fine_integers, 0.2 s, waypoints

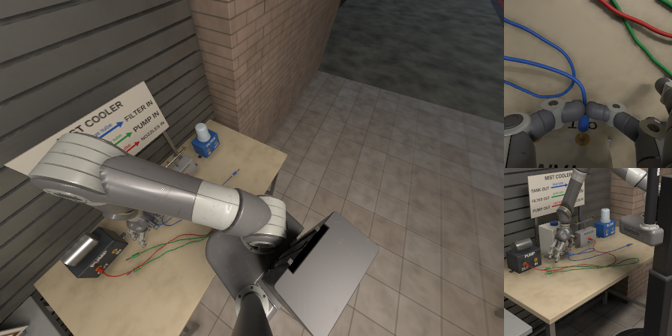R 488 323 49, 7 2 -100, -29 96 0, 0, tips 0 -16 159, 30 94 176, 0 6 161, -30 94 177. Base. Camera -9 109 918, 39 -37 -85, -68 -73 0
48769,32314,4943,-4426,30362,223,0,0,-1596,15911,3034,9435,17606,0,632,16123,-3034,9389,17694,0,0,0

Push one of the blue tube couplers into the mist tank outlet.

50590,32731,5035,-5317,29535,359,0,0,-652,15366,3034,9446,17598,0,-668,15267,-3034,9489,17594,-12,0,4
